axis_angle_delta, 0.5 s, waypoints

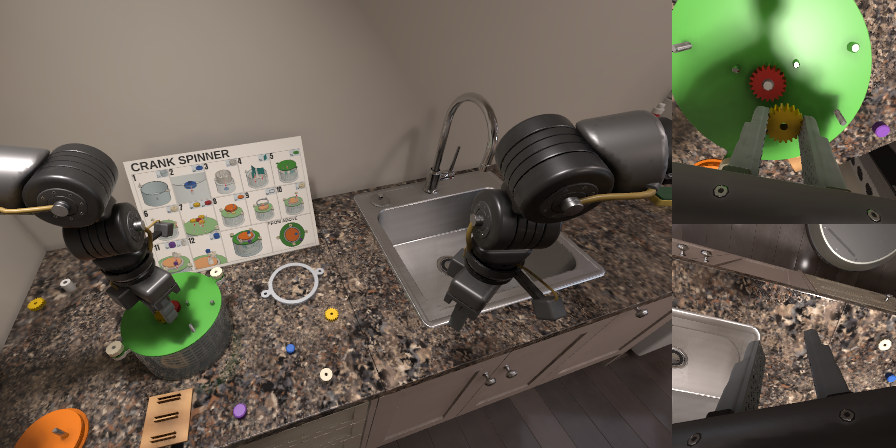R 429 -156 212, 0 0 -100, -79 61 0, 35. L 401 369 151, 0 0 -100, -33 -94 0, 28. Base. Camera 130 14 673, 72 9 -69, 13 -99 0

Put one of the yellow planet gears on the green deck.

right position: 0.0 -0.2 0.0; rotation: 0.77 0.50 0.40 0.2
left position: -0.4 1.2 -0.6; rotation: 0.24 -0.01 0.97 1.7; gripper: 0.0
base: 0.0 0.0 0.0
